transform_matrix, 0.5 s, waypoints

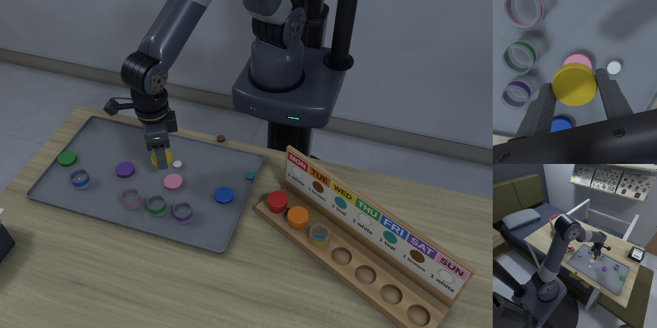R 499 -135 105, 1 0 -100, -84 -54 -1, 45. Base. Camera 1118 302 871, -63 -24 -74, -34 94 -1
matrix: 0.536 -0.844 0.009 0.499 -0.844 -0.536 -0.002 -0.135 0.006 -0.007 -1.000 0.105; gripper: 0.045
base: 0.000 0.000 0.000

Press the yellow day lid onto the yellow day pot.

matrix: 0.537 -0.844 0.007 0.521 -0.844 -0.537 0.004 0.065 0.000 -0.008 -1.000 0.144; gripper: 0.037
